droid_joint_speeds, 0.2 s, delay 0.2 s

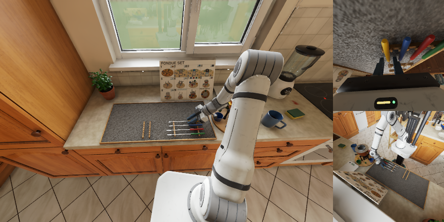R joints 9 41 114 51 56 29, 511 72 27, -12 68 -73, -98 -18 0, 25. Torso joints 558. Base. Camera 2 160 687, 66 9 -75, 13 -99 0

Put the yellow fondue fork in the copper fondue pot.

[0.00, 0.00, 0.01, 0.00, 0.00, 0.00, 0.78, 0.000, 0.000, 0.000, 0.00]
